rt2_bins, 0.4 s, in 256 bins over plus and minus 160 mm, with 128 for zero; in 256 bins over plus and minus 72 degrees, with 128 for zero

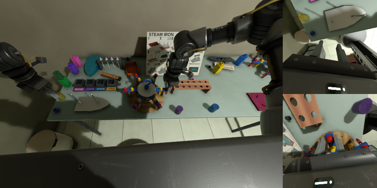R 489 -199 922, 0 -1 -100, -100 5 0, 30. L 409 400 1033, 0 0 -100, -48 -87 0, 44. Base. Camera 120 -5 1445, 54 -4 -84, -7 -100 0

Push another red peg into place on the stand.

0 158 143 149 128 128 128 184 128 128 128 128 128 128 153 128 128 128
